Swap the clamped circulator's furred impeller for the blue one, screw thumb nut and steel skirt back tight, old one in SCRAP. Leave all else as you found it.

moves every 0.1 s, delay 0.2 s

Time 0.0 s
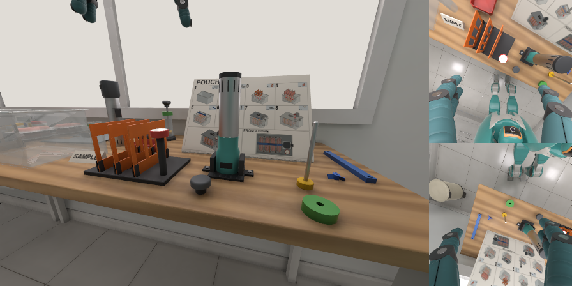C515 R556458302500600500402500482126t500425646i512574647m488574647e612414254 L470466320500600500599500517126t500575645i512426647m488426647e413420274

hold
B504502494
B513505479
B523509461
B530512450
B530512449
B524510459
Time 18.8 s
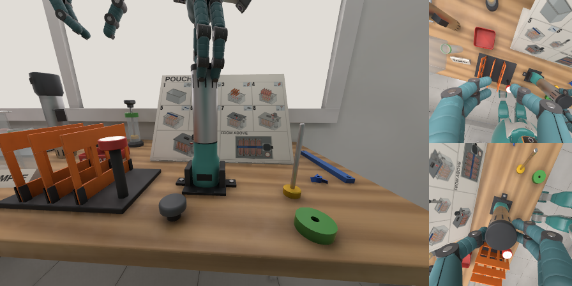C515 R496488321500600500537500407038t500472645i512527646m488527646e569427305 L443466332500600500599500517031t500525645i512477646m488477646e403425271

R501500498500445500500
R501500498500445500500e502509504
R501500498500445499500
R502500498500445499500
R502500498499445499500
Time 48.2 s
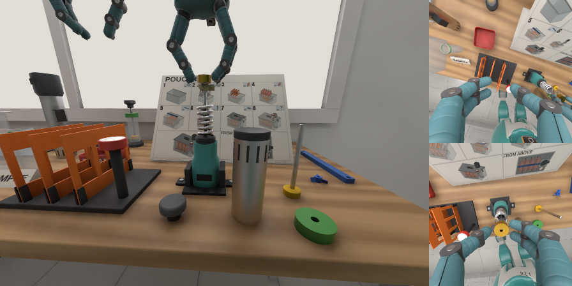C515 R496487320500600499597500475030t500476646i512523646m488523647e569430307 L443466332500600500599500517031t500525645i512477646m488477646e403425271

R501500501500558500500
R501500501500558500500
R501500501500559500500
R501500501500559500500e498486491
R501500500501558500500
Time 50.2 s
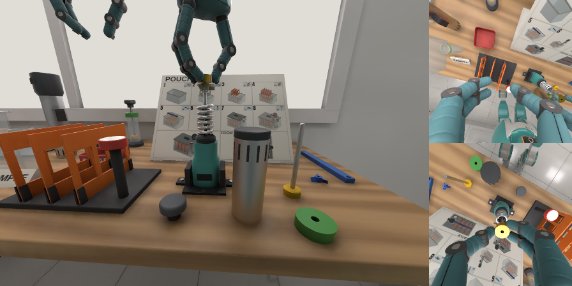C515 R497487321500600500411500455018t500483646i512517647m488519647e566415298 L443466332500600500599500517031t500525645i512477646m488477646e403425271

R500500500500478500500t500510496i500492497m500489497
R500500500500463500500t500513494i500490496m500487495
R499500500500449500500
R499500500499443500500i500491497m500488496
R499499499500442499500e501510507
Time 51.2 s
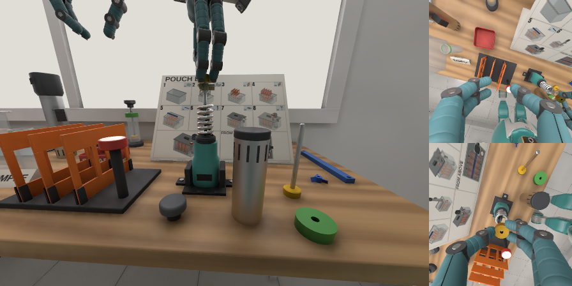C515 R496487321500600500541500409015t500484645i512515646m488516647e569425303 L443466332500600500599500517031t500525645i512477646m488477646e403425271

R500500497500442499500
R500500497500442499500m500491497
R501500497499441499500e501509504
R501500496499441500500
R502500496499442500500
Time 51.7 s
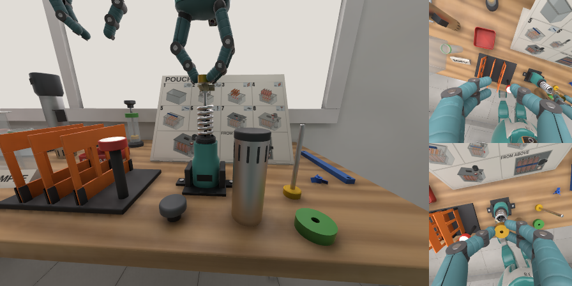C515 R496488321500600501600500492014t500484645i512515646m488516647e569431307 L443466332500600500599500517031t500525645i512477646m488477646e403425271

R502500497500442499500
R502500497500441499500e500507503
R503500498500441499500
R503500498500442500500
R503500499499442500500
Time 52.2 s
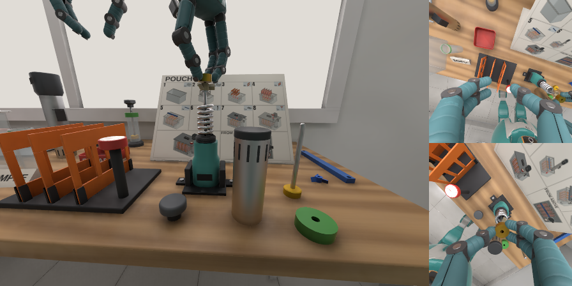C515 R496487320500600500554500584014t500484645i512516646m488516647e570436309 L443466332500600500599500517031t500525645i512477646m488477646e403425271

R503500499499442499500
R503500500500442499500e499508503
R503500500500442500500
R502500500500442500500
R502500501500445499500e498506502
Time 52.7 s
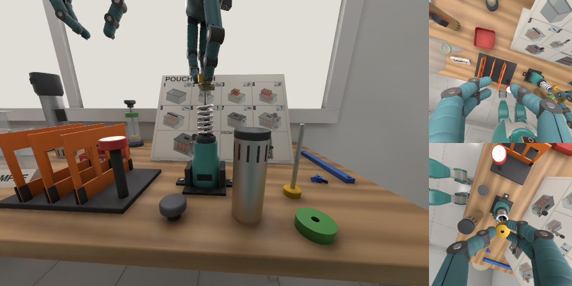C515 R497487320500600500452500588014t500485645i512516647m488516647e570442311 L443466332500600500599500517031t500525645i512477646m488477646e403425271

R501500501500465499500
hold
R501500500500498500500
hold
hold
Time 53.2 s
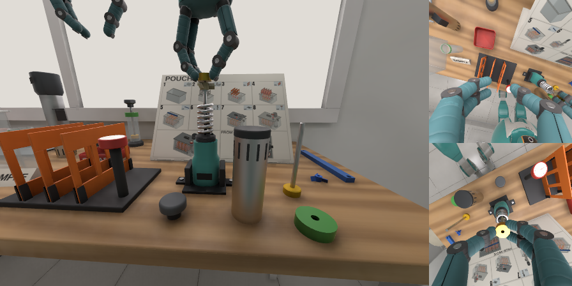C515 R497487321500600500410500543014t500485645i512516647m488517647e569444312 L443465332500600500599500517031t500525645i512477646m488477646e403425272

R500500500500501500500t500509496i500492497m500492497
R500500500500502500500t500503499i500497499m500497499
R501500500500504500500t500499500i500501500m500501500
R501500500500507500500t500498500i500502500m500502500
R500500499500514500500t500497500i500504500m500503500
R500500499500522500500t500496500i500504500m500504500
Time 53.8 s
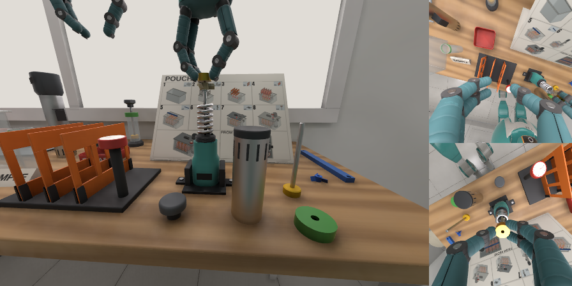C515 R497487321500600500411500545016t500485645i512517647m488518647e570444312 L443466332500600500599500517031t500525645i512477646m488477646e403425272

R500500499500537500500t500493500i500506500m500506500
R500500499500551500500m500503500
R499500499500557500500e501488496
R499500500500558500500i500499500
R499499500500558500500i500499500
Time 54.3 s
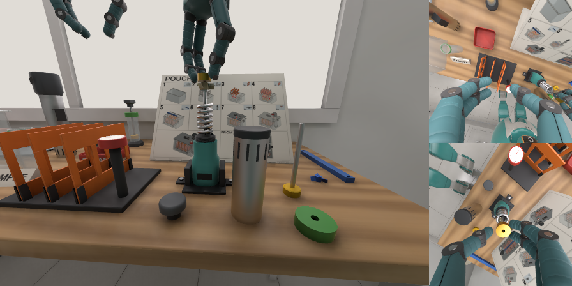C515 R497487320500600500448500585029t500478645i512523647m488524647e570443312 L443466332500600500599500517031t500525645i512477646m488477646e403425272

R499501500500559500500
R499500500501559500500e499487495
R499500500500558500500
R499499500500558501500
R499499501501558501500
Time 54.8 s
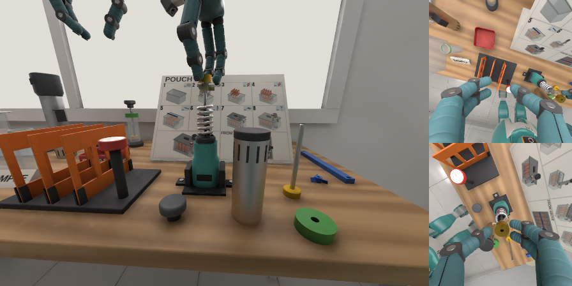C515 R497487320500600500551500586030t500476645i512523647m488524647e570437309 L443466332500600500599500517031t500525645i512477646m488477646e403425271

R499500501500558500500e500489495
R499500501500559500500
R499500501500559500500
R500500501500558500500e498486493
R500500501500558500500
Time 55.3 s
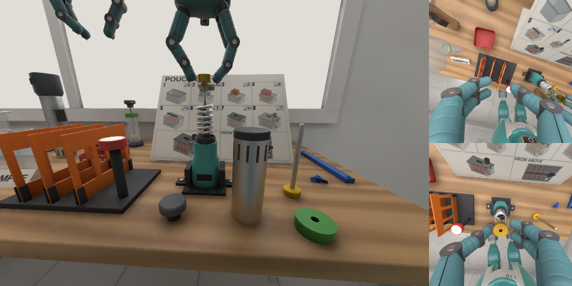C515 R496487320500600500600500496030t500476645i512523647m488524647e570432307 L443466332500600500599500517031t500525645i512477646m488477646e403425271

R500499501501558500500
R501500501501558500500
R501500501500559500500
R501500501500559500500e498487492
R501500501500558500500
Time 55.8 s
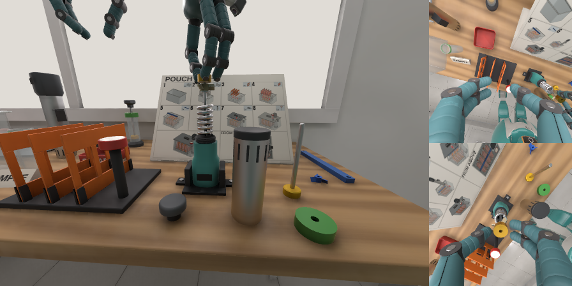C515 R496487321500600500544500410030t500476645i512523647m488524647e569425304 L443466332500600500599500517031t500525645i512477646m488477646e403425271

R501500500501558500500
R501500500501558501500e497486491
R501500500500558501500
R501499500500555500500
R501500500500535500500
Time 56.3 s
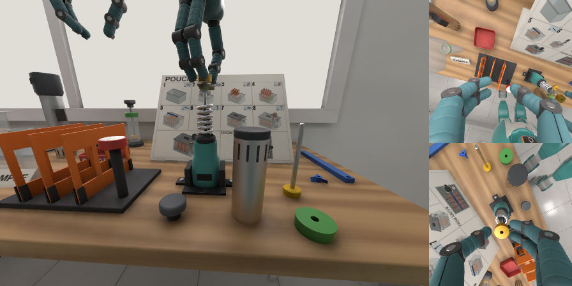C515 R497487321500600500442501419030t500476645i512523647m488524647e567418300 L443466332500600500599500517031t500525645i512477646m488477646e403425271

hold
hold
R500500500500500500500
hold
Rt500504500i500495500m500495499
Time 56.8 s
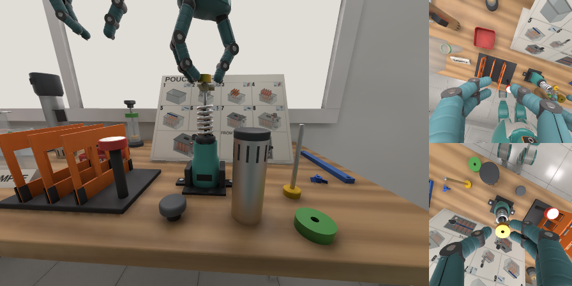C515 R497487321500600500409500459030t500476645i512523647m488524647e566415297 L443466332500600500599500517031t500525645i512477646m488477646e403425271

Rt500505500m500494500
R500500500500499500500i500495500m500494500
R500500500500498500500t500505500i500494500m500495500
R500500500500497500500t500505500i500495500m500500499
R500500500500496500500t500505500i500494500m500500499
R500501500500493500500t500503499i500497499m500496499
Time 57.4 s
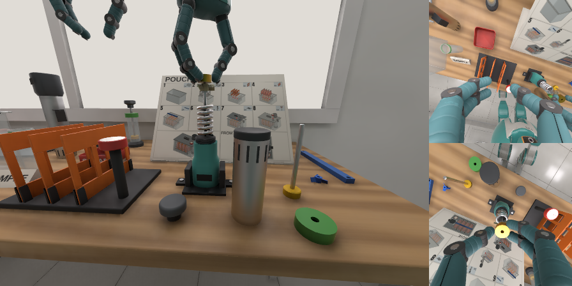C515 R497487321500600500410500457019t500482645i512518647m488519647e566415297 L443466332500600500599500517031t500525645i512477646m488477646e403425271

R500501500500486500500t500509496i500492496m500490497
R500501500500477500500t500510495i500491496m500489497
R500500500499463500500t500512495i500490496m500489497e502507505
R499500500499450500500t500512495
R499500500500444500500
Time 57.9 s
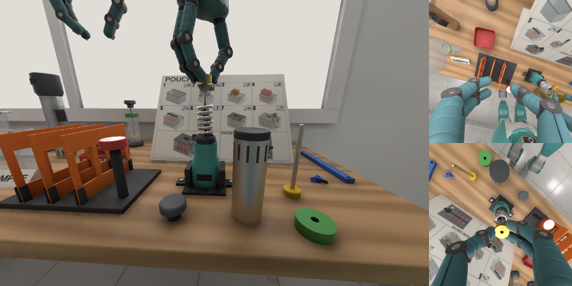C515 R497487321500600500425500434015t500484645i512516646m488517646e567417299 L443466332500600500599500517031t500525645i512477646m488477646e403425271

R499500500500442500500
R498500499500441499500t500514494i500489496m500488496e501511507
R498500499500442499500t500516492i500488495m500487495
R499500498500442500500t500518492i500487495m500486495
R499500498500442500500
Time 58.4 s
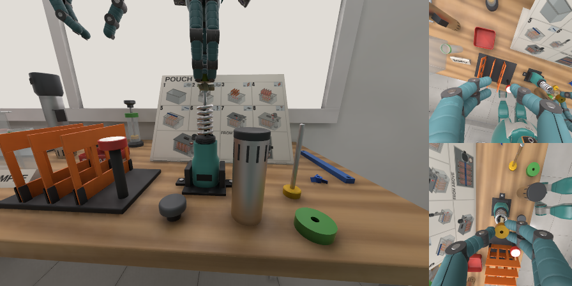C515 R496487321500600500520500402015t500484645i512515646m488516646e568423303 L443466332500600500599500517031t500525645i512477646m488477646e403425271

R499500497500441500500t500518492e501510505
R500500497500442500500
R500500497499442500500
R500500497499442499500e501510505
R501500497500442499500
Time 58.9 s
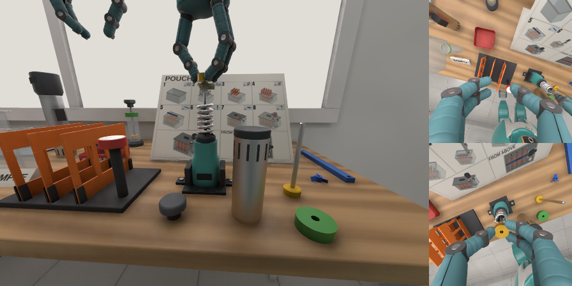C515 R496487321500600500595501470014t500484645i512515646m488515646e569429306 L443466332500600500599500517031t500525645i512477646m488477646e403425271

R501500497500441500500
R502500497500441500500e503510504
R502500497500442500500
R502500498500442499500
R503500498499442499500e500510504
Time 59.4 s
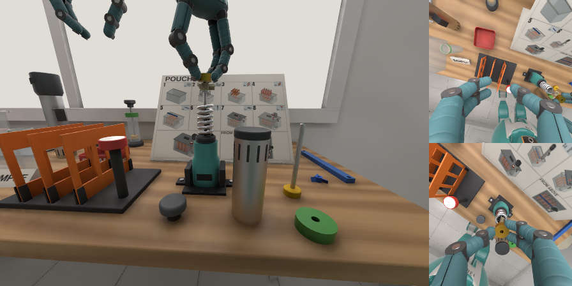C515 R496487320499600501571500570014t500484645i512515646m488515646e570435309 L443466332500600500599500517031t500525645i512477646m488477646e403425271

R503500498499442499500
R503500499500442500500
R502500500500442500500e500509503
R502500500500442499500
R502499500500442499500
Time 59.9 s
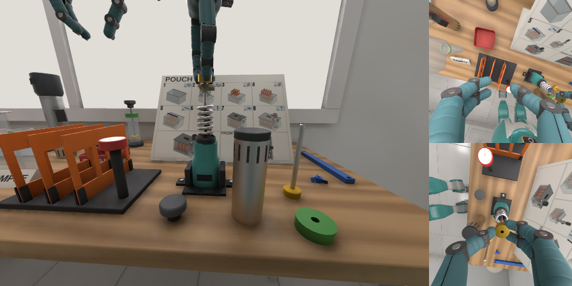C515 R497487320499600500473500596014t500485645i512515646m488516646e570441311 L443466332500600500599500517031t500525645i512477646m488477646e403425271

R501499501499446500500e499506502
R501499500499466500500
R501499500500487500500
hold
hold
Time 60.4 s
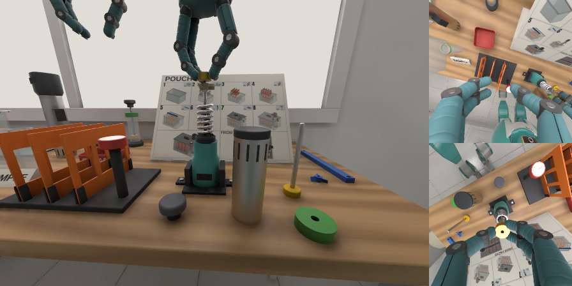C515 R497486321500600500410500544013t500485645i512515646m488516647e569444312 L443466332500600500599500517031t500525645i512477646m488477646e403425271

R500491500 Lt500501500i500498500m500498500
R501481499 L501500500
R505465498500504500500 L507502498
R513459496500507500500 L516505496t500501500
R531481492500508500500 L531509493
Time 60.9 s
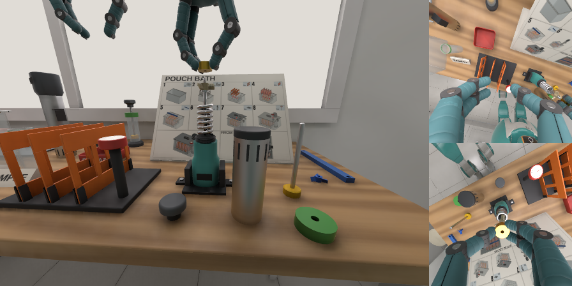C515 R498481320500600500410500544013t500485645i512515646m488516647e569443312 L443466332500600500599500517033t500525645i512475646m488475646e403425271

R549513488500508500500e551506490 L544512491
R558530486500508500500e561512485 L554515489
R558532485500507500500 L558516487
R556533485499507500500 L558517486
R556532485499507499500 L557516487
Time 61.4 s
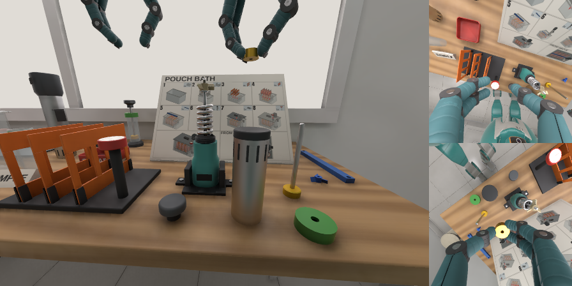C515 R519481315500600500418499557013t500485645i512515646m488516647e587441306 L464472328500600500599500517034t500526645i512475646m488475646e410425275

R557533485499507499500 L554516488e534499512
R556533485500507500500 L549515489e533498509
R554536486500507500500 L535510492
R550541487500507500500 L521506495
R536550491500505500500 L509503498
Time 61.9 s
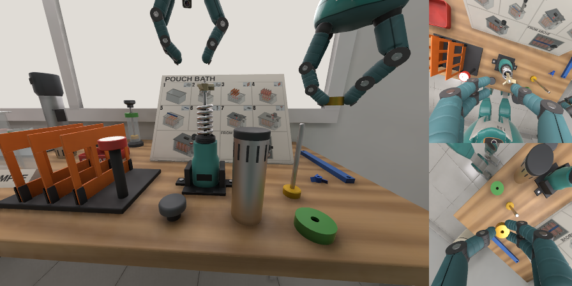C515 R549499307500600500426500567013t500485645i512515646m488516647e618448287 L493481321500600500599500517034t500526645i512475646m488475646e427425282

R522557495 L503501500
R510558498
R503553499
R500538499
R500523500e497506507
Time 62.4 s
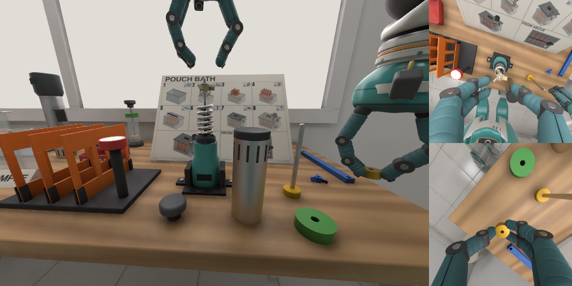C515 R564528303500600500430500571013t500485645i512515646m488516647e629452271 L497482320500600500599500517034t500526645i512475646m488475646e432425283

R500510500
hold
R500500500
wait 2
R500502500
R500504500
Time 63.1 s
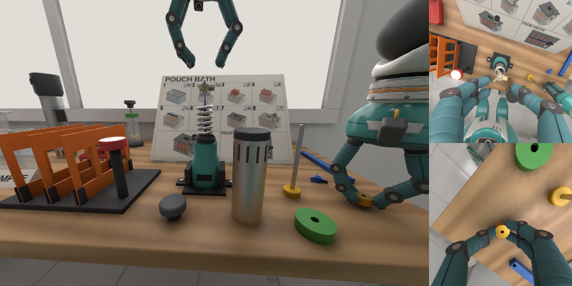C515 R564537303500600500430500571013t500485645i512515646m488516647e629455274 L497482320500600500599500517034t500526645i512475646m488475646e432425283

R500505500
R500505501
R500505501
R500500500
hold
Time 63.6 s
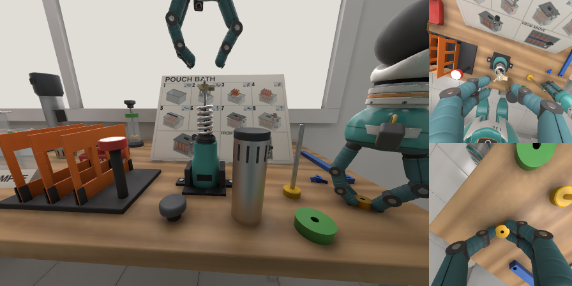C515 R563538303500600500430500571013t500485645i512515646m488516646e629456275 L497482320500600500599500517034t500526645i512475646m488475646e432425283

R500500500
hold
hold
hold
L500502500500493500500t500498500i500501500m500501500
L500504501500485500500t500491498i500506499m500506499
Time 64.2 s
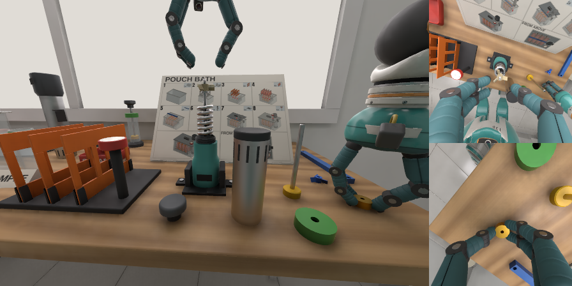C515 R564538303500600500430500571013t500485645i512515646m488516646e629456275 L497482320500600500599500517034t500526645i512475646m488475646e432425283

L499507502500472500500t500496499i500503499m500503499
L499509502500461500500t500489497i500509498m500509498
L500510501500458500500t500504501i500498501m500498501
L500510501500461500500e504494497
L500513501500473500500e503497499
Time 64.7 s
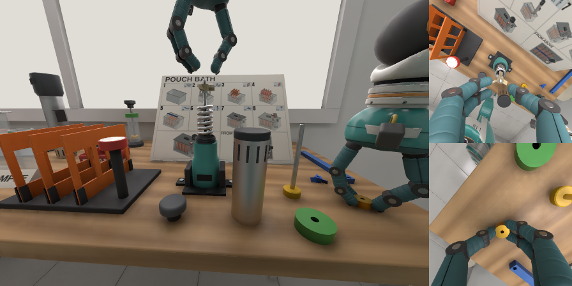C515 R563538303500600500430500571013t500485645i512515646m488516646e629456275 L496485321500600500585500553024t500520644i512479645m488479645e432424283

L500516501500486500500e502502502
L500517501
L499516500
L500509500
hold
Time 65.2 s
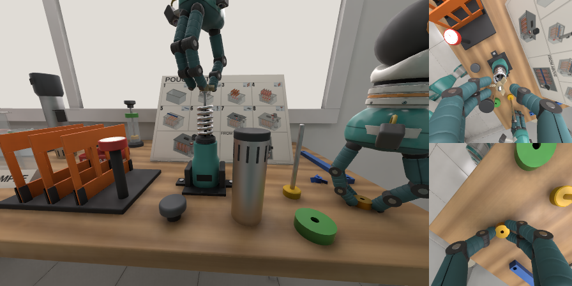C515 R563538303500600500430500571013t500485645i512515646m488516646e629456275 L496492322500600500556500583030t500524645i512477647m488477647e433424283

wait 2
Lt500496500i500505500m500505500
hold
Lt500496500i500505500m500505500
Lt500496500i500505500m500505500
Lt500496500i500505500m500505500
